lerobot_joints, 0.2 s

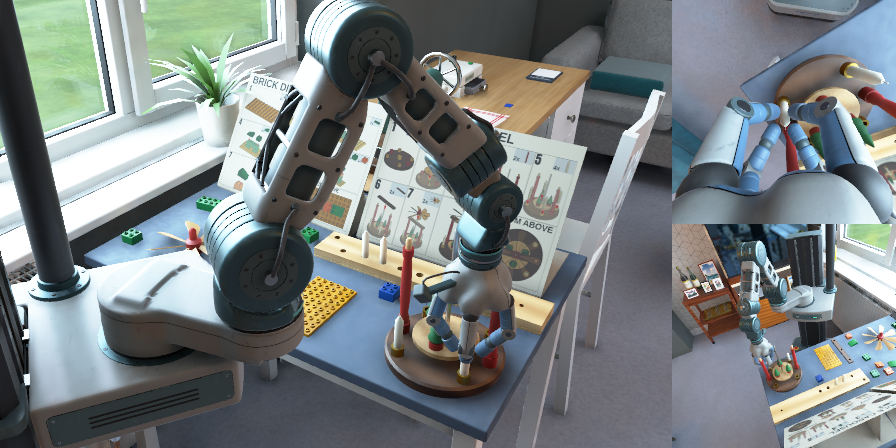R joints 43 -41 20 126 -2 33 -53, 503 -118 98, 2 3 -100, 63 78 4, 22, tips 0 -20 157, 20 0 157, 0 20 157, -20 0 157. Torso joints 580. Base. Camera 13 -764 757, 33 80 -50, 92 -38 0
{"j1.pos": 43.2, "j2.pos": -40.6, "j3.pos": 20.1, "j4.pos": 125.6, "j5.pos": -2.1, "j6.pos": 32.9, "j7.pos": -52.5, "grip.pos": 13, "thumb_x.pos": 0.0, "thumb_y.pos": -20.2, "thumb_z.pos": 157.3, "index_x.pos": 20.5, "index_y.pos": 0.0, "index_z.pos": 157.1, "middle_x.pos": 0.0, "middle_y.pos": 20.3, "middle_z.pos": 157.0, "ring_x.pos": -20.1, "ring_y.pos": 0.0, "ring_z.pos": 156.8, "t1.pos": 580.3, "forward.pos": 0.0, "left.pos": 0.0, "turn_left.pos": 0.0}

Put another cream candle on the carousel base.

{"j1.pos": 42.9, "j2.pos": -40.2, "j3.pos": 12.7, "j4.pos": 124.1, "j5.pos": -2.4, "j6.pos": 41.9, "j7.pos": -52.2, "grip.pos": 16, "thumb_x.pos": 0.0, "thumb_y.pos": -22.6, "thumb_z.pos": 157.3, "index_x.pos": 22.7, "index_y.pos": 0.0, "index_z.pos": 157.1, "middle_x.pos": 0.0, "middle_y.pos": 22.8, "middle_z.pos": 157.0, "ring_x.pos": -22.4, "ring_y.pos": 0.0, "ring_z.pos": 156.8, "t1.pos": 580.3, "forward.pos": 0.2, "left.pos": 0.0, "turn_left.pos": 0.0}
